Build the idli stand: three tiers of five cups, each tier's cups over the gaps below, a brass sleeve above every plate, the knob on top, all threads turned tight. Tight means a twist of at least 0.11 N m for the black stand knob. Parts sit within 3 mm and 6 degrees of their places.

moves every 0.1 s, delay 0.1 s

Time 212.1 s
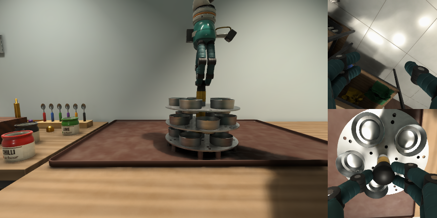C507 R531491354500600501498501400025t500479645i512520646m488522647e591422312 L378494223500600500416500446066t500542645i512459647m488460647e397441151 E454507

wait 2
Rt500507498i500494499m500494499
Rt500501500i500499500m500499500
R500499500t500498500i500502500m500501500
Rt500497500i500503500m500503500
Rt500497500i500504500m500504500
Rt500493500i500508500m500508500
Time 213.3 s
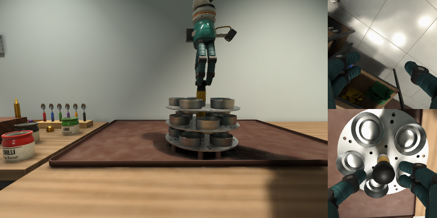C507 R531491354500600501498501400053t500465646i512534647m488535647e591422312 L378494223500600500416500446066t500542645i512459647m488460647e397441151 E454507

hold
hold
R500493501e503504502
R502480501e506508503
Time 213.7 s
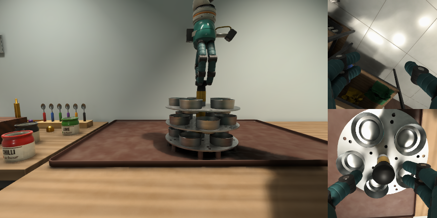C507 R531491354501600501498501400060t500461646i512538647m488538647e591422312 L378494223500600500416500446066t500542645i512459647m488460647e397441151 E454507

R512472506e507504497
R528471515500499500500e509500491
R539478524e512506494
R543490530500499500500e511509500
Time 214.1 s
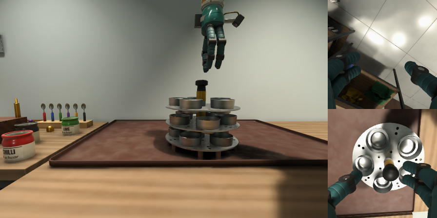C507 R539479359500600501498501400060t500461646i512538647m488538647e595424311 L378494223500600501416500446066t500542645i512459647m488460647e397441151 E454507

R541501536e505509505
R537506540500499499500
R532510543
R527512547500499500500
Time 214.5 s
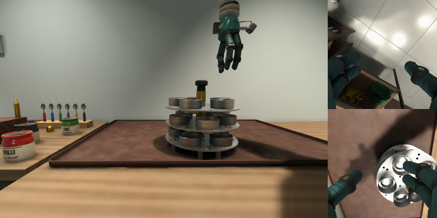C507 R556479375500600500500500400060t500461646i512538647m488538647e597428313 L378494223500600500416500446066t500542645i512459647m488460647e397441151 E454507

R522515550501498500500
R516516552501498499500
R511517544
R506518530
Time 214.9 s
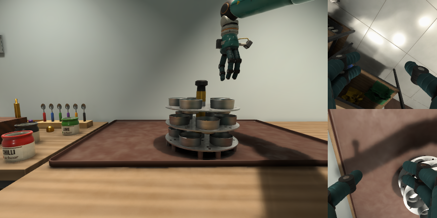C507 R565486399500600499502499400060t500461646i512538647m488538647e590446331 L378494223500600500416500446066t500542645i512459647m488460647e397441151 E454507

R501512516
hold
R500500501
hold
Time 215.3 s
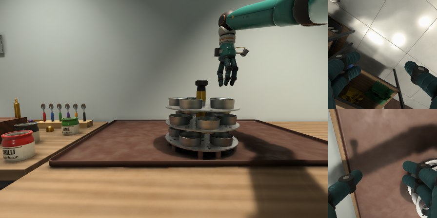C507 R566489403500600500502500400060t500461646i512538647m488538647e587452335 L378494223500600500416500446066t500542645i512459647m488460647e397441151 E454507

hold
hold
hold
hold
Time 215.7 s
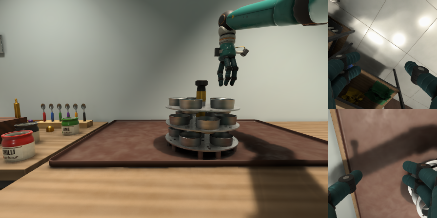C507 R566489403500600500502500400060t500461646i512538647m488538647e587452335 L378494223500600500416500446066t500542645i512459647m488460647e397441151 E454507

hold
hold
hold
hold
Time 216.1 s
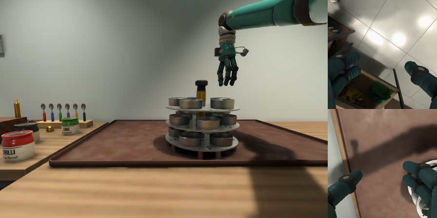C507 R566489403500600500502500400060t500461646i512538647m488538647e587452335 L378494223500600500416500446066t500542645i512459647m488460647e397441151 E454507

done
